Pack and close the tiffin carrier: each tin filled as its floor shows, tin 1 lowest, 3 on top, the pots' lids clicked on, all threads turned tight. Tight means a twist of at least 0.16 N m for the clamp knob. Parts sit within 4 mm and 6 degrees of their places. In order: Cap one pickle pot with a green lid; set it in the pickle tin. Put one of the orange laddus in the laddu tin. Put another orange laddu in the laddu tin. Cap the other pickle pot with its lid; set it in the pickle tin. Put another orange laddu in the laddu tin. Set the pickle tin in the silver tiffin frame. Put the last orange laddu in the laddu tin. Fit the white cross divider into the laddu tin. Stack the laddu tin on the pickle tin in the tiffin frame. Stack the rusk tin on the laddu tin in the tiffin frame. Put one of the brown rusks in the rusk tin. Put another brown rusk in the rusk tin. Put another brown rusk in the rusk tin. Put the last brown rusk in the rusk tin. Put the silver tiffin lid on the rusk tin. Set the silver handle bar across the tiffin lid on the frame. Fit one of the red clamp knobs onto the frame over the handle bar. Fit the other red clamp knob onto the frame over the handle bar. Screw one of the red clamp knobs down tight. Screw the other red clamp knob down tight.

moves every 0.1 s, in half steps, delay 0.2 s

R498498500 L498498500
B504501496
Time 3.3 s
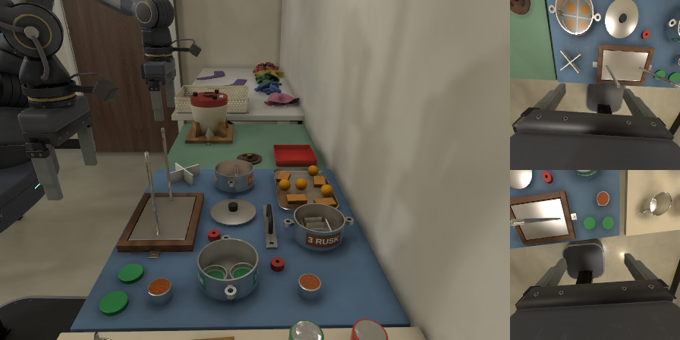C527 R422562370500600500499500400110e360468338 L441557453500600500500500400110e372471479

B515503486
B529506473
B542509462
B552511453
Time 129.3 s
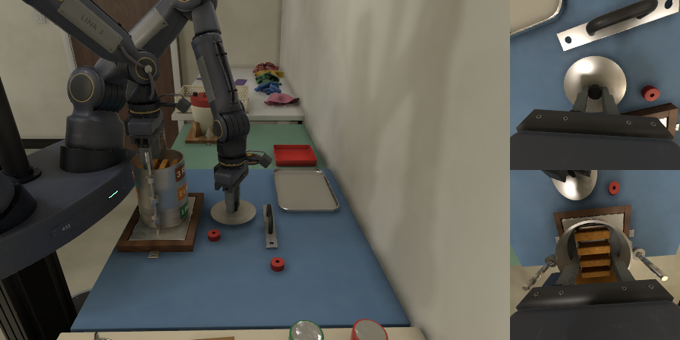C527 R439582421500600500502500400061e395469385 L484617432500600500465500406025e461490463

hold
R497486499e491498499 L497486499
R497468499e482492491 L497470499
R497442497e474484477 L496442501
R498420488500498500500e467480462 L495418504
R496402470 L492394509
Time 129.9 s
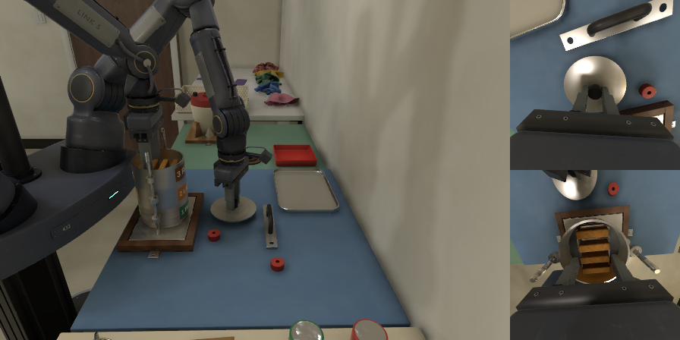C527 R439575420500600500502500400061e391467383 L484611432500600500465500406024e458486465

R496394449500498500500 L488376514
R499394433500498500500 L487370519
R508398426500496500500 L487368519
R527416426 L487370519
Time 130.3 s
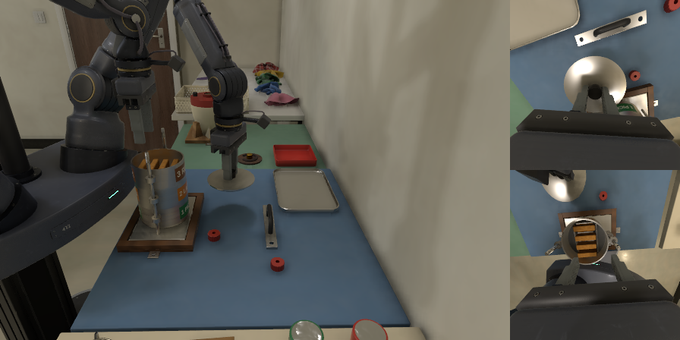C527 R439553411500600500504500400061e381462368 L483586435500600500465500406024e441474475

R551438429498496501500 L488370521
R578462431498496501500 L490368520
R600482432 L490366520
R610506437500496500500 L487366519
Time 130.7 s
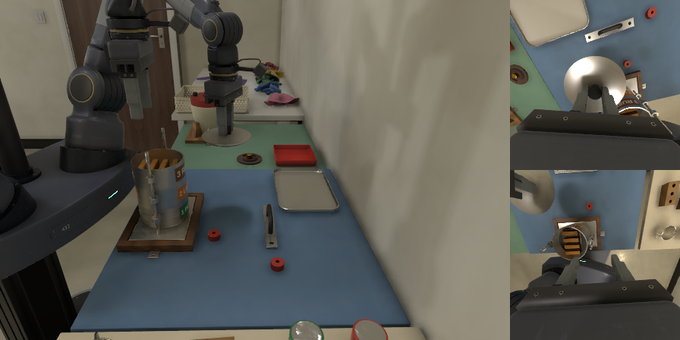C527 R449539396500600500507500400061e382462361 L480558439500600500465500406024e422467481

R612526445 L487368519
R606554457499496498500 L488372521
R597578469499496498500e593542527 L487374519
R582598482499496498500 L483390514
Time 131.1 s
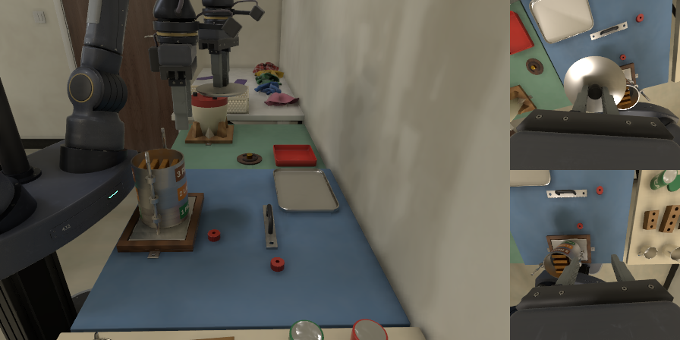C527 R476547383499600500510500400061e400467364 L477527444500600500465500406024e411466484

R571612492499496498500 L478410509
R565620498 L462436500
R561622501501496497500 L444460489
R560618504501496497500 L431490480
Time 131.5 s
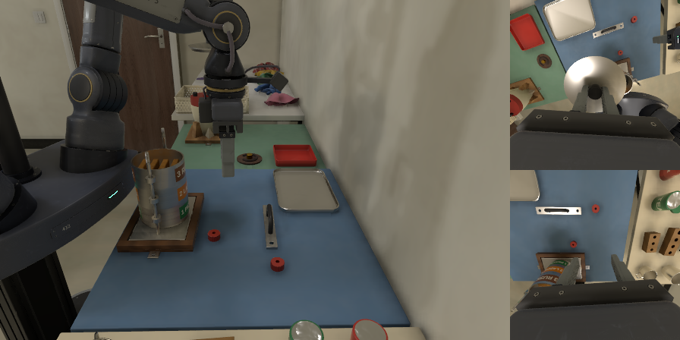C527 R491570381499600500512500401061e419479369 L471510445500600500465500406024e407465485

R560620504 L428516473
R558614502499498498500 L441546467
R553602502501496497500 L459570465
R545586502 L471596461
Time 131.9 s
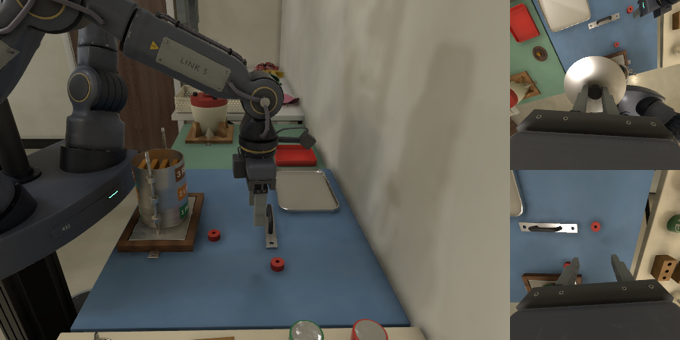C527 R504594381499600500515500401061e435496371 L459516439500600501465501406024e399466488

R534568502 L478614457
R521544501499498498500 L477622455
R511524501 L479618454
R504510501 L480614456
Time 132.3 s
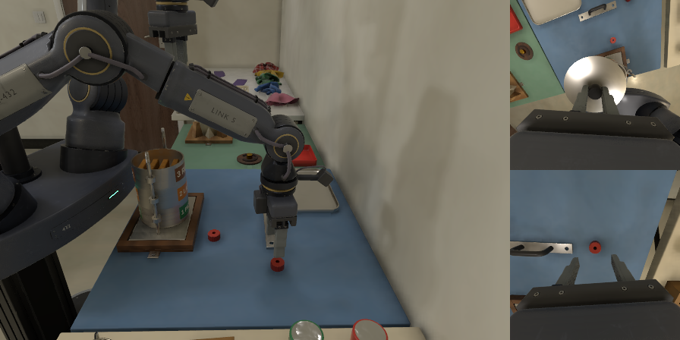C527 R511607381499600500517500401061e443510372 L454540431500600501465501406024e401466487

L481602462
L483584468
L488564475
L490544482
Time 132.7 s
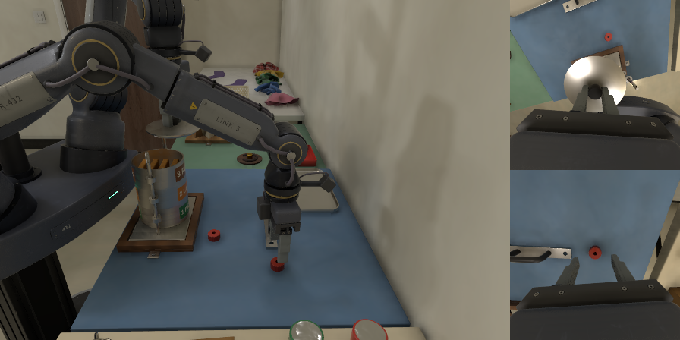C527 R511608382500600500517500401061e443512372 L451561423500600501465500406024e413465482

L494526489
L496510495
hold
hold
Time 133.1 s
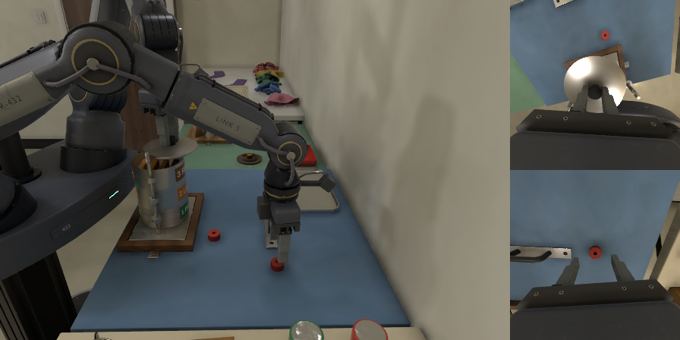C527 R511608382500600500517500401061e443512372 L450566421500600500465500406024e418466479

R497506499500500500497 L491500499
R497514499 L485502499
R497522499 L475504500
R497526499501502497497 L466508500
R497530499 L468514500
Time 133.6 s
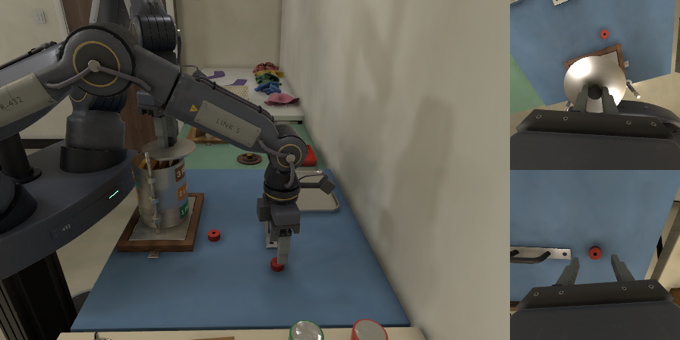C527 R511611381499600500516500401058e444514372 L447567421500600500465500406024e418466480

R497530499500500500497 L477518499501502502500
R499526498 L487520498
R500518500500500500497 L496518499
R498512501 L497512499
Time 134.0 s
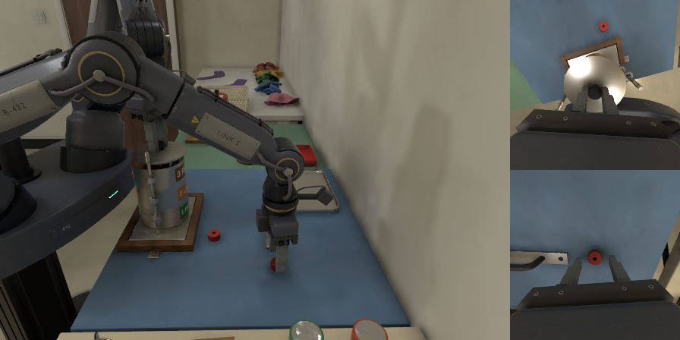C527 R511617381500600500516500401052e445517372 L443571421499600501464500407024e418466479

R497508499500500500497 L498506501
hold
R497500499500500500497 L500502500
R498498501
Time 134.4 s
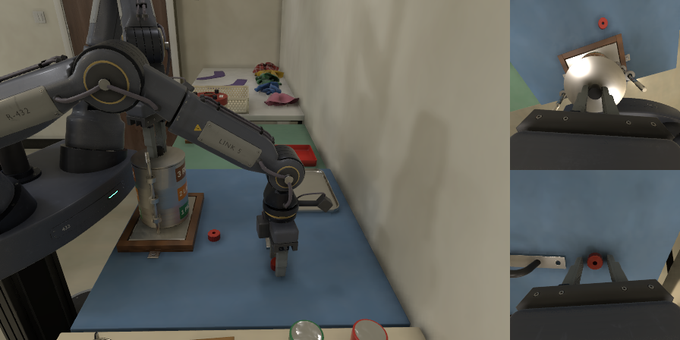C527 R511620381500600500516500401046e446519372 L442572421499600500464500407024e420466478

R498498501499500498497
hold
R497498499500500500500
hold
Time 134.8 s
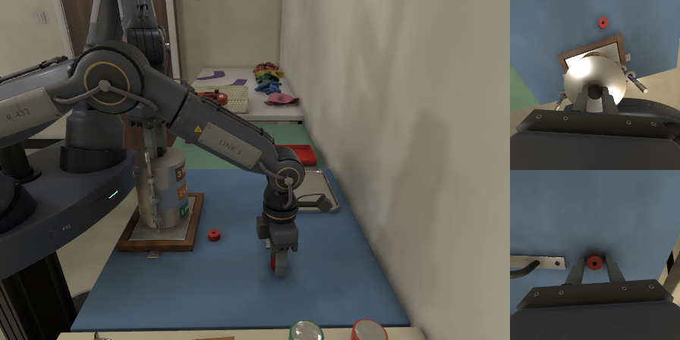C527 R511620381500600500516500401040e446518372 L442573421499600500464500407024e420466478

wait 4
R498498501500500500461 L500498500499500498510
hold
hold
hold
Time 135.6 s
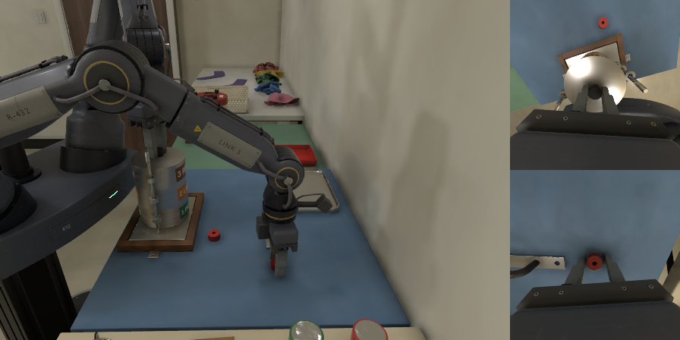C527 R511620381500600500516500401040e446519372 L442573421499600500464500407024e420466478

hold
hold
hold
hold
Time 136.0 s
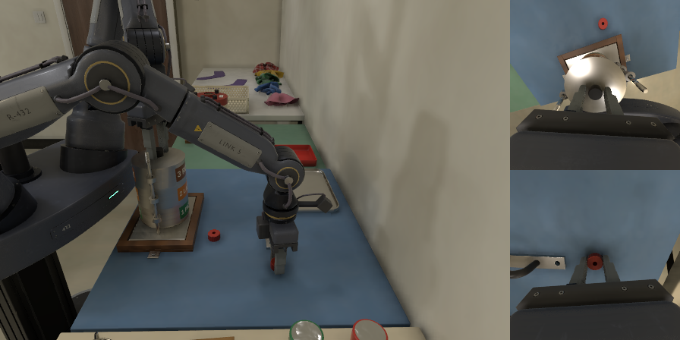C527 R511620381500600500516500401028e446519372 L443573421500600500464500407034e420466478

hold
hold
L498500501
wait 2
L497500499
hold
L497498499
L496486499
L497472499
L497458499
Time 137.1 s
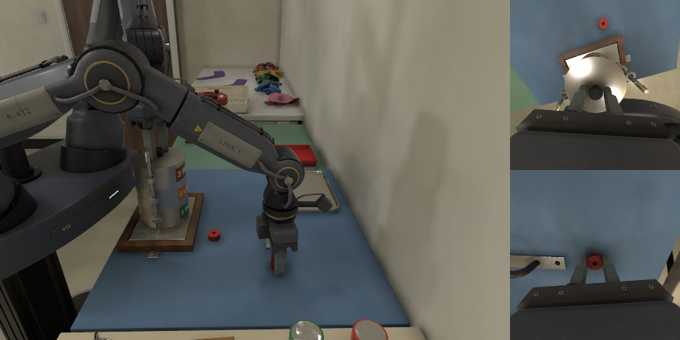C527 R511620381500600500516500401028e446519372 L443572421500600500464500407034e419466479

L502452499500502500500
L515470500500508500500
L528492497500516500500
L553516495500528500500
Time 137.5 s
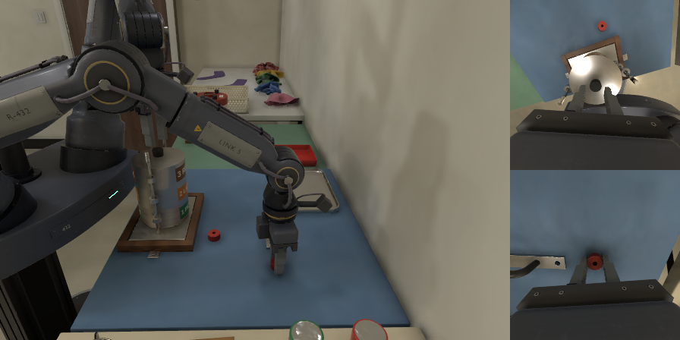C527 R511620381500600500516500401028e446519372 L444564421500600500462500407034e414465481

L574530495500538500500
L597538494500546500500e586524474
L613542493499554498500
L622552492499558498500
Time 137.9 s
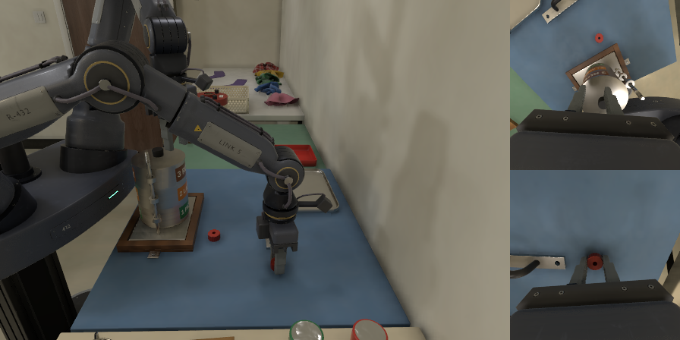C527 R511620381500600500516500401028e446519372 L463570420499600500435499424034e426468477

L620558493499558498500
L613566493499558498500
L605572493499558498500
L592572493501554497500
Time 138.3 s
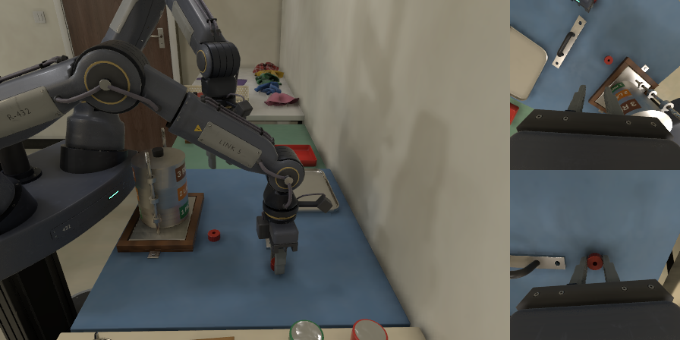C527 R511620381500600500516500401028e446519372 L485582419499600500412499453034e448479472

L582568494501548497500
L566556496499538496500
L549544497499530496500
L532528496499520498500
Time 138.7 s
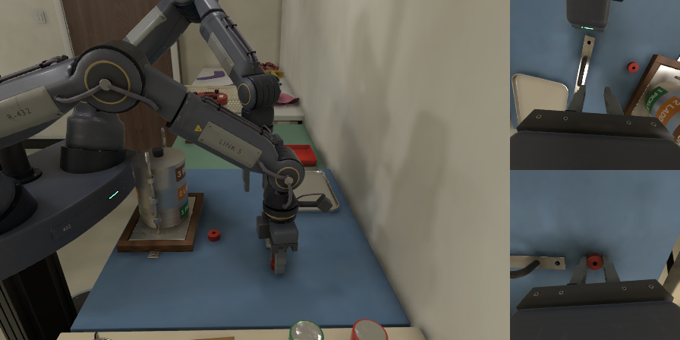C527 R511620381500600500516500401028e446518372 L503596418499600500401499486034e463493469

L518516496500512500500
L508506498
L501500497499502498500
hold
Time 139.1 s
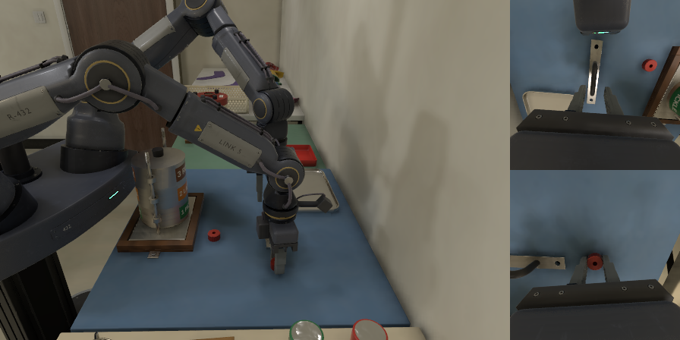C527 R511620381500600500516500401028e446518372 L508601418499600500400499496034e467498468

hold
L497506499500500500490
L499518498
L499530498
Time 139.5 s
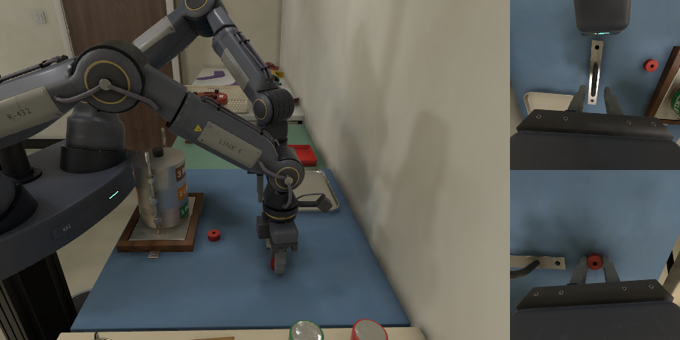C527 R511620381500600500516500401028e446518372 L508601418500600500400500497034e467498468

L499536498e517526494
L499536498e518528496
L498530501
L498518501
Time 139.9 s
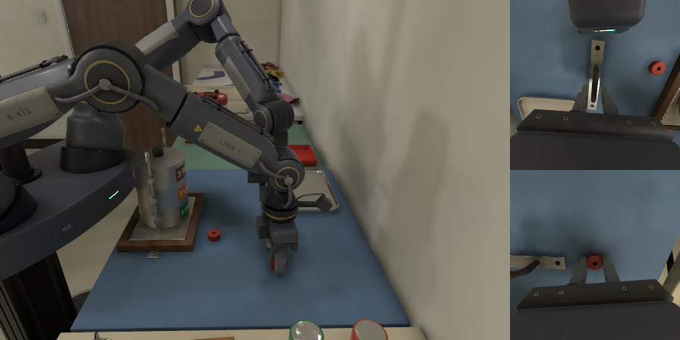C527 R511620381500600500516500401028e446518372 L508609418500600500400500497024e470503467

L497510499
hold
hold
hold
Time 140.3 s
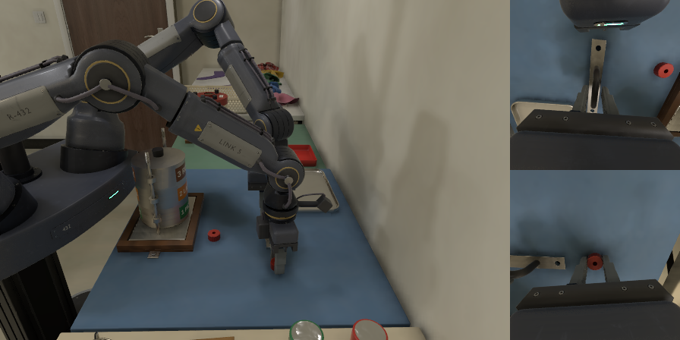C527 R511620381500600500516500401028e446518372 L508612418500600500400500497024e471504466

L498498501502500499476
hold
hold
hold
hold
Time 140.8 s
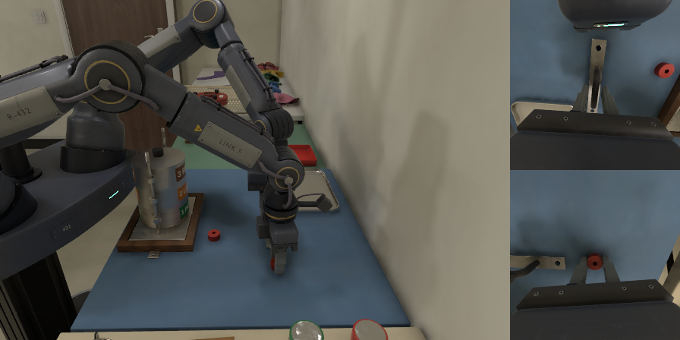C527 R511620381500600500516500401028e446518372 L508612418500600501400500497024e471504466

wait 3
L497498499
hold
hold
L497484499
L496468501
L495446510
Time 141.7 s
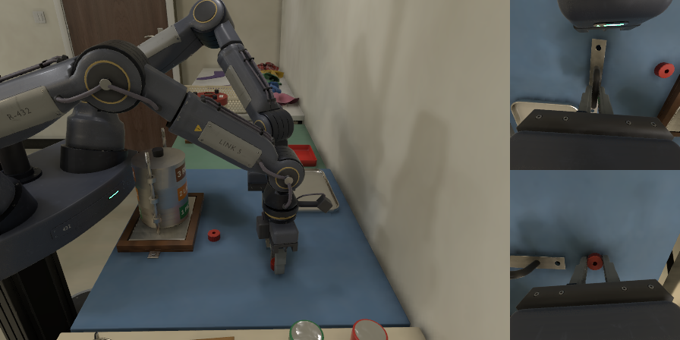C527 R511620381500600500516500401028e446518372 L508612418500600501400500497011e471504466

L488430523
L481424550
L470426575
L463426594
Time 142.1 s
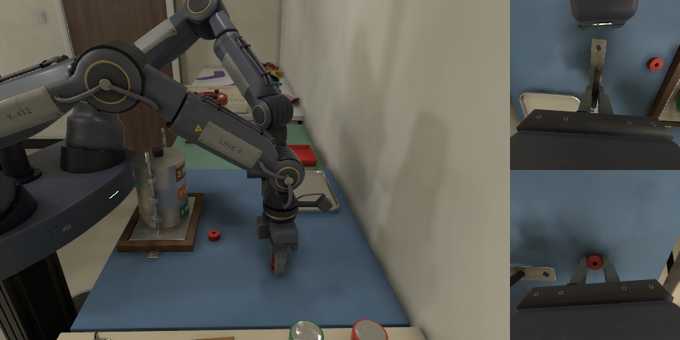C527 R511620381500600500516500401028e446518372 L507600421500600500400500497011e464495472

L459422600
L457418606500500500500
L455420601
L442430586
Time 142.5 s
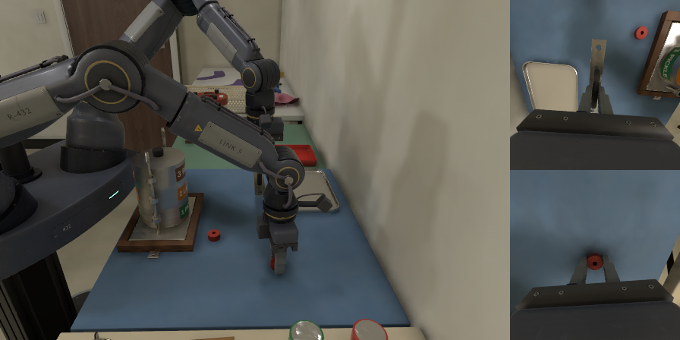C527 R511620381500600500516500401028e446518372 L499584442500600500400500497011e446481486

L426442564
L405452537
L390460512
L395464479
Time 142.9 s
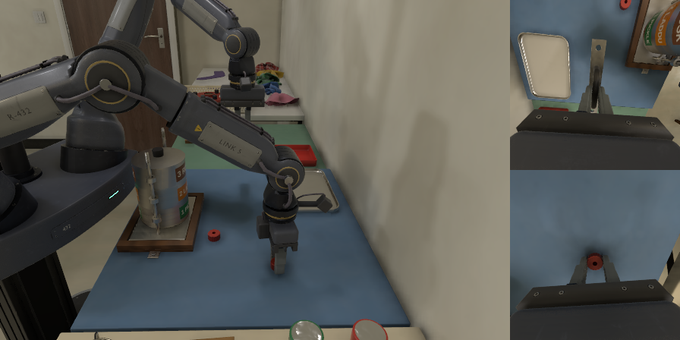C527 R511620381500600500516500401028e446519372 L486571458501600500400501497011e423470489

L408464450
L420460416
L431456396
L437454390
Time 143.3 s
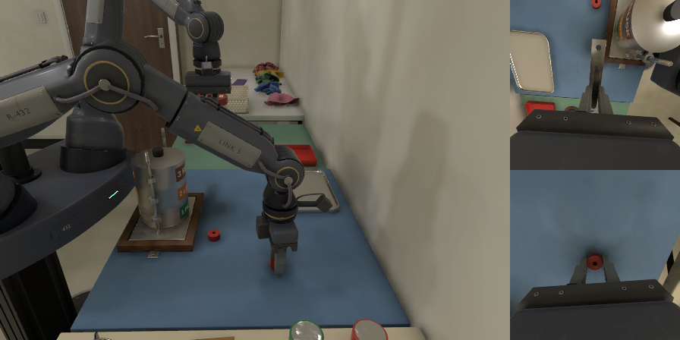C527 R511620381500600500516500401028e446519372 L465563452501600501400501497011e405465485

L443456394
L452464408
L463472430
L473480450
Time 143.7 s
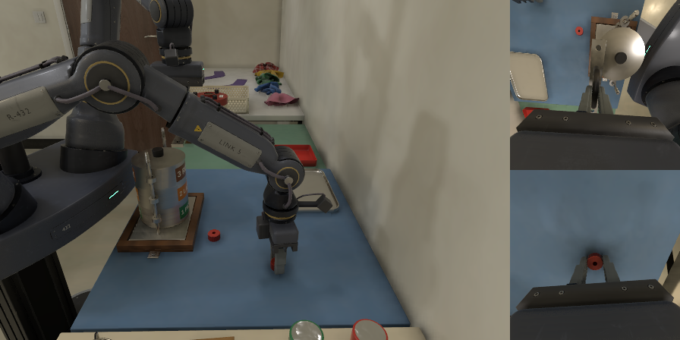C527 R511620381500600500516500401028e446519372 L453554431501600501400501497011e407465486

L484488469
hold
L496496495
hold
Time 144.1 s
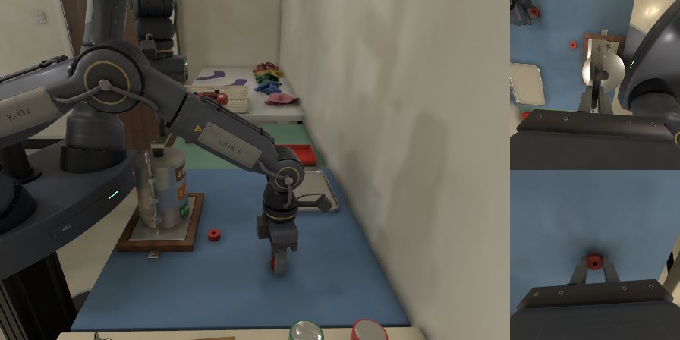C527 R511620381500600500516500401028e446519372 L448551422500600500400500497011e411466485

hold
L491498499
L485500499
L474500498
L470500497
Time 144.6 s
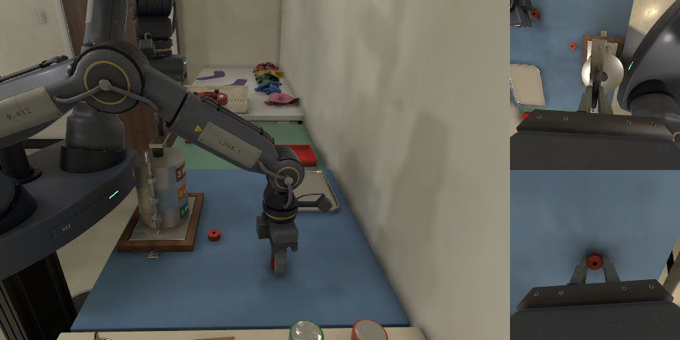C527 R511620381500600500516500401028e446519372 L447551422500600500400500497011e410466485

L474510498
L483520499
L491528499
L496528499
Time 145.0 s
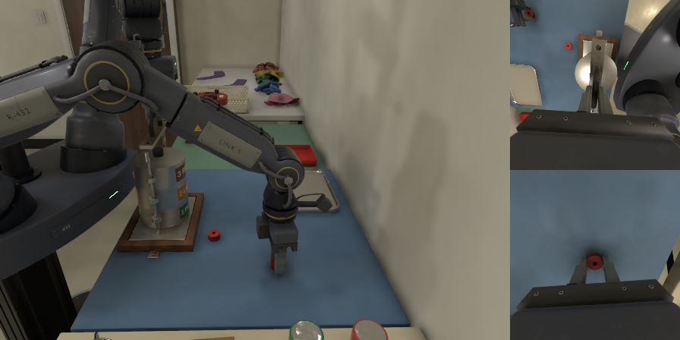C527 R511620381500600500516500401028e446519372 L442553421500600500400500497011e408466485

L497526499
L497518499
L497512499
L497506499
